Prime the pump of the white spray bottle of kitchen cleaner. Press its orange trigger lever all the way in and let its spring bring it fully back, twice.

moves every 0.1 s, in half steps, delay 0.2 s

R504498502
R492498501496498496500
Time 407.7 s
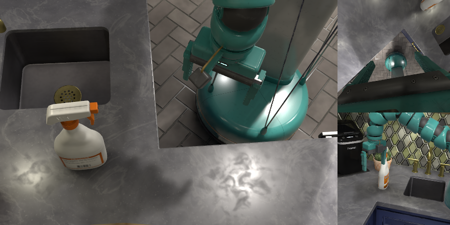C564 R532662347500600500408500540110e526605401

R474500500493496489500
R450502502489494481500
R433504505484492475500
R423504510480492472500
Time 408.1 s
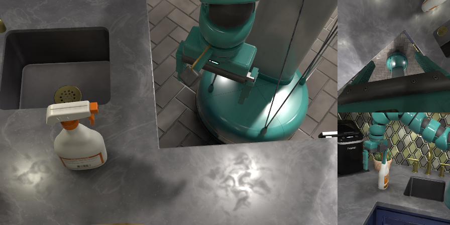C564 R528662347506600496408506538110e523606402

R421502512476492474500
R419500514474492478500e413522562
R420506518471490480500
R420506524469490486500
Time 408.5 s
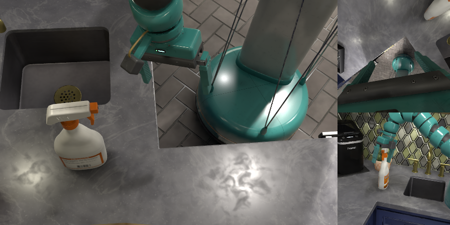C564 R511663349525595482409529530110e506616410

R426508521465490491500e438534574
R432510519464492495500e446534572
R438508521466492499500e463550559
R447508512464492503500
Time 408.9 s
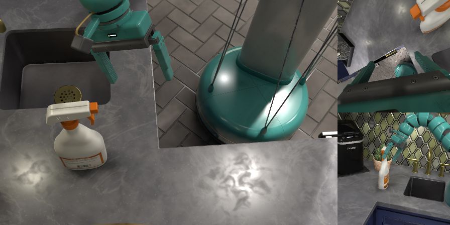C564 R494665353536586464411543514110e491623424

R453508509464494505500
R459506507465496507500
R464504505465498509500
R468506504465498511500
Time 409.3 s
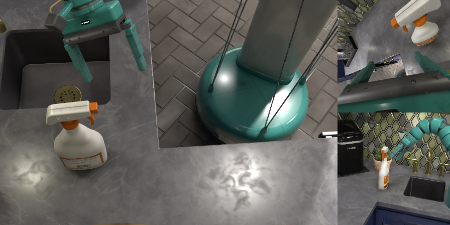C564 R482667355536574444410543498110e486635435

R468502502465500513500
R470498502465502513500e528568504
R474502502465502513500e529576492
R478506500467504516500e531578484
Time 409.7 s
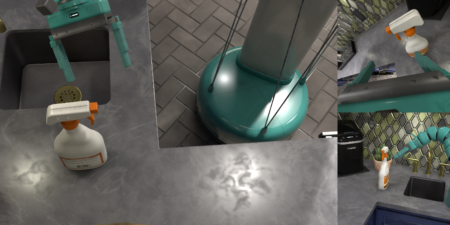C564 R474668356531561427406533488110e489647440

R480506501469504518500e529572490
R484504501469506518500e528560496
R484504501469506518500e528556502
R486500501471508518500
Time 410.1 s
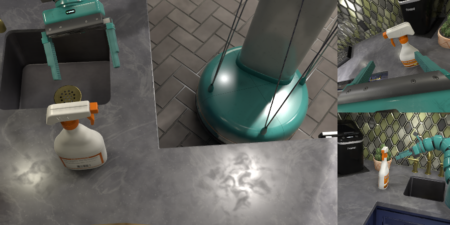C564 R468669356523545413403518484110e496663438

R488502501475508516500
R492500501481506511500
R494498504485506507500
R496496504492504505500
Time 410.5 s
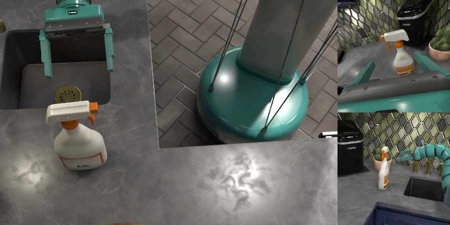C564 R465670357514529405401504487110e502673438

hold
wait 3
R504496502
R506494502
hold
